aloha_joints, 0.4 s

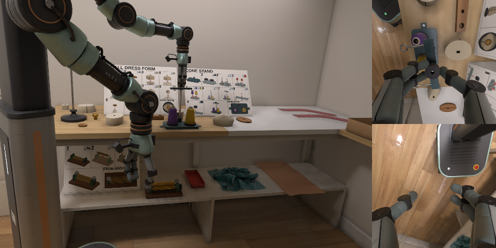R joints -43 2 97 2 -54 -90, 113 -247 766, 0 0 -100, 0 100 0, 59, tips 0 -39 145, 12 38 146, -12 38 146. L joints 43 -8 43 -6 -87 -120, 623 155 973, 0 0 -100, 59 81 0, 17, tips 0 17 145, 12 -16 147, -12 -19 146. Torso joints 914. Base. Camera -308 -862 1151, 67 69 -27, 73 -68 6
[0.759, -0.144, 0.756, -0.101, -1.522, -2.098, 0.14, 0.000, 0.017, 0.145, 0.012, -0.016, 0.147, -0.012, -0.019, 0.146, -0.751, 0.029, 1.701, 0.027, -0.950, -1.567, 0.47, 0.000, -0.039, 0.145, 0.012, 0.038, 0.146, -0.012, 0.038, 0.146, 0.914, 0.000, 0.000, 0.000]

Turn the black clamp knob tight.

[0.765, -0.146, 0.745, -0.106, -1.520, -2.870, 0.02, 0.000, 0.007, 0.141, 0.012, -0.010, 0.144, -0.012, -0.011, 0.143, -0.753, 0.028, 1.702, 0.027, -0.949, -1.567, 0.47, 0.000, -0.039, 0.145, 0.012, 0.038, 0.146, -0.012, 0.038, 0.146, 0.914, 0.000, 0.000, 0.000]
